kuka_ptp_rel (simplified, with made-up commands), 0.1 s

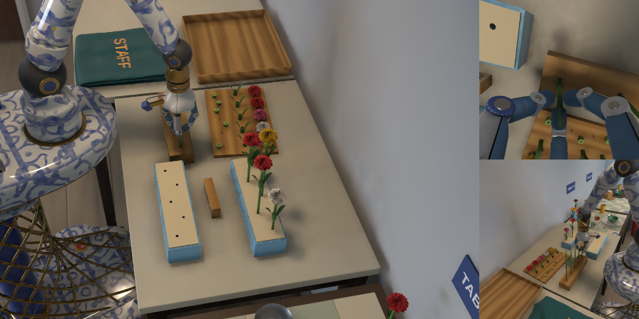R joints 3 20 -23 134 16 29 -94, 356 -130 113, 0 0 -100, 57 82 0, 12, tips 0 -14 145, 12 7 145, -12 6 145. Torso joints 566. Base. Camera -184 -1195 1225, 40 57 -72, 84 -54 4

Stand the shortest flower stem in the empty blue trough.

PTP_REL {A1 0.19, A2 0.20, A3 0.16, A4 0.03, A5 0.18, A6 -0.22, A7 -0.19}
GRIP(8.5)
